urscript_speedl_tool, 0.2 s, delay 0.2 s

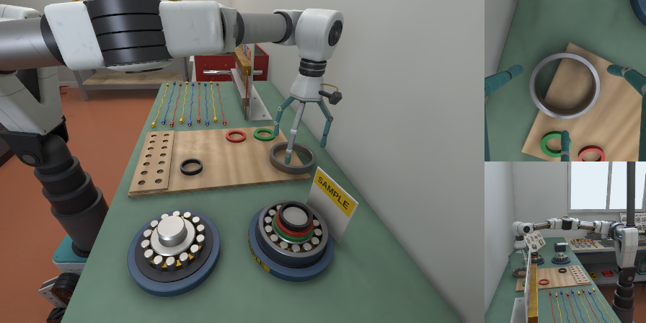R 168 348 549, 0 100 1, -100 0 -8, 151, tips 0 -82 199, 71 41 200, -71 41 200. Base. Camera 1270, 2 60 80, 100 -3 0

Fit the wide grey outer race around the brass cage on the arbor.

speedl(in_tool([-0.005, -0.002, 0.042, 0.00, 0.00, 0.00]), a=5)
rq_move(34)
set_thumb([0.000, 0.000, 0.000])
set_index([0.000, 0.000, 0.000])
set_middle([0.000, 0.000, 0.000])
set_base([0.000, 0.000, 0.00])
